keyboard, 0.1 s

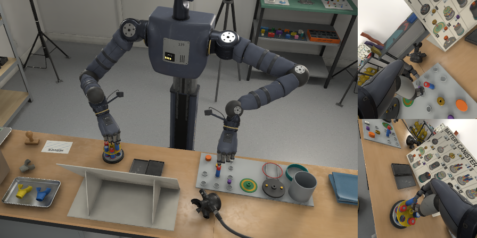R -249 1002 982, 1 100 1, 57 1 -82, 4, tips 16 33 124, 16 60 126, 7 45 63, -10 43 56, -22 42 51. L 205 996 881, 0 100 0, 27 0 96, 16, tips 15 -25 124, 16 -68 125, 7 -43 74, -10 -40 66, -22 -39 60. Base. Camera 1112, 2 66 75, 100 -3 0

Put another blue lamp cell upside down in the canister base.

R> f2 x4
